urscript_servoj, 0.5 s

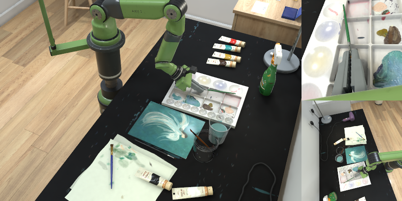R joints -44 70 125 142 80 -28, 287 358 12, 38 71 -60, 88 -47 1, 3. Camera 1172 -201 1052, -64 22 -73, 33 94 0
servoj([-0.7704, 1.2144, 2.1895, 2.4764, 1.4020, -0.4958])
rq_move(248)

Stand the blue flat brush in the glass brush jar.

servoj([-0.7660, 1.2135, 2.1959, 2.4676, 1.4116, -0.5023])
rq_move(216)
